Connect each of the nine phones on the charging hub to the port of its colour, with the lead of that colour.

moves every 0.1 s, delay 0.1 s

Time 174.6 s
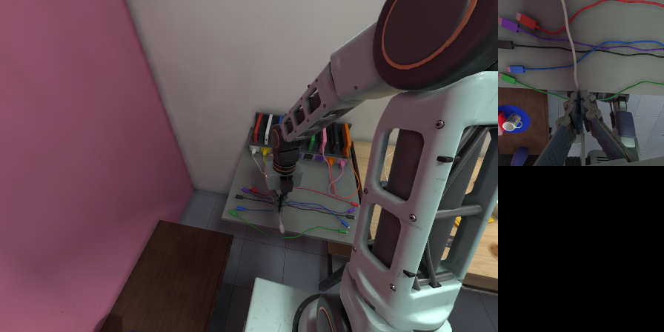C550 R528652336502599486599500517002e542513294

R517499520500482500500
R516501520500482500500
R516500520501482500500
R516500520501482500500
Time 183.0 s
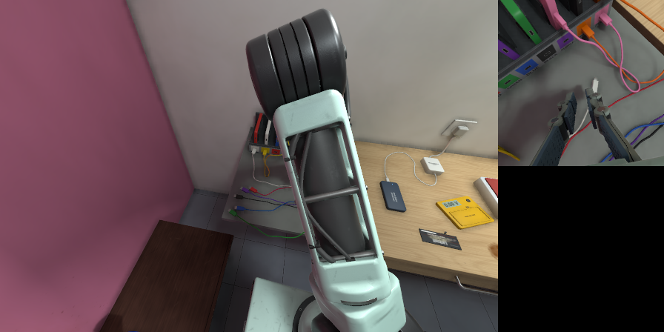C550 R564660378537588532576491436020e507531308

R502502499505518495500
R501502500504517494500
R501503500504517494500
R501504499505517495500
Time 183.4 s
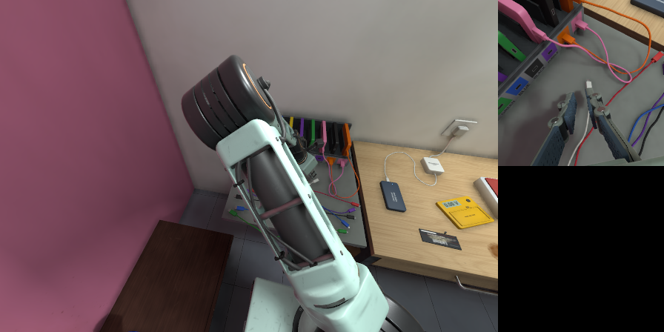C550 R565660378549583527558492419020e494540308

R501504499505517495500
R500504500504517495500
R499504500504517495500
R500504499504517495500
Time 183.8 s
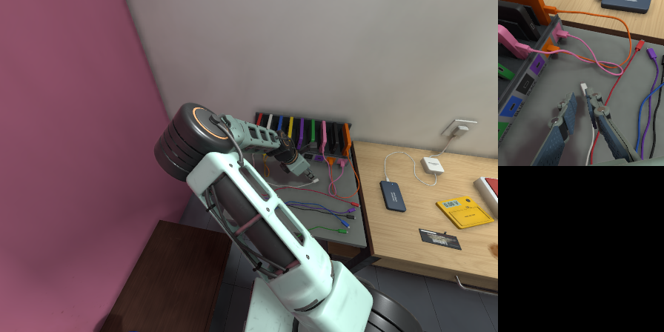C550 R565662378561577518534494406020e481556307

R499504499504515496500
R499504500504512496500
R500503500503509497500
R500502500501506498500
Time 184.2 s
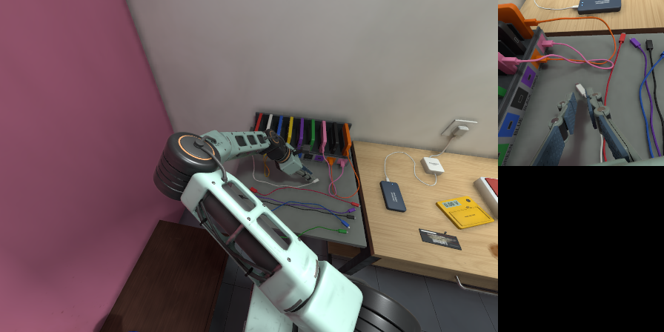C550 R565664378570571507510499401020e474571308

R500501500
hold
hold
R501500500500498500500
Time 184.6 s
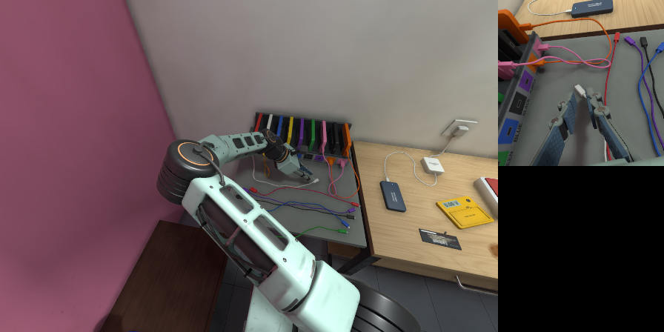C550 R565664378571570504506500400020e474572308

R502500500500495500500
R503500499500492500500
R504500499500490500500
R505500499500487500500
